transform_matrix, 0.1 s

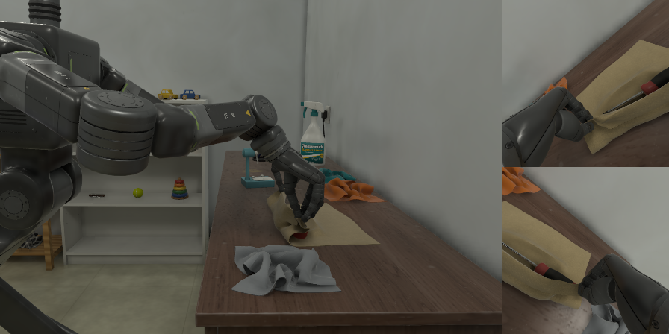R 574 -168 862, 0 0 -100, 100 -1 0, 0, tips 14 39 125, 19 47 124, 3 50 126, -13 47 122, -28 49 110. L 573 68 861, 0 0 -100, -100 0 0, 0, tips 15 -34 125, 21 -48 125, 5 -49 126, -13 -47 122, -27 -49 109. Base. Camera 429 -964 1108, 5 98 -18, 100 -4 1
right matrix: 0.009 1.000 0.000 0.574 1.000 -0.009 0.003 -0.168 0.003 0.000 -1.000 0.862; gripper: 0.000; thumb: 0.014 0.039 0.125; index: 0.019 0.047 0.124; middle: 0.003 0.050 0.126; ring: -0.013 0.047 0.122; little: -0.028 0.049 0.110
left matrix: 0.000 -1.000 -0.002 0.573 -1.000 0.001 -0.002 0.068 0.002 0.002 -1.000 0.861; gripper: 0.000; thumb: 0.015 -0.034 0.125; index: 0.021 -0.048 0.125; middle: 0.005 -0.049 0.126; ring: -0.013 -0.047 0.122; little: -0.027 -0.049 0.109
base: 0.000 0.000 0.000

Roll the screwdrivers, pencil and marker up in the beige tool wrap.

right matrix: 0.010 1.000 0.000 0.585 1.000 -0.010 0.003 -0.168 0.003 0.000 -1.000 0.863; thumb: 0.018 0.069 0.111; index: 0.020 0.033 0.119; middle: 0.005 0.040 0.122
left matrix: -0.007 -1.000 -0.003 0.586 -1.000 0.007 0.000 0.070 0.000 0.003 -1.000 0.860; thumb: 0.017 -0.060 0.115; index: 0.019 -0.034 0.119; middle: 0.005 -0.041 0.122
